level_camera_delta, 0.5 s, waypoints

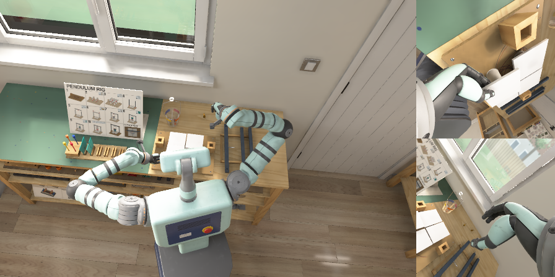R 113 1054 790, -4 99 16, -27 -16 95, 50, tips 13 8 105, 20 70 105, 5 71 106. L -117 1402 766, 97 0 26, 0 -100 0, 2, tips 13 -31 104, 20 -45 106, 5 -46 105. Base. Camera 1486, 6 84 54, 100 -7 0

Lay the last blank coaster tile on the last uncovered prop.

R500500500500500500499t500499500i500500500m500500500 L501502501499498500498t502490497i499508497m500504498 B500500500
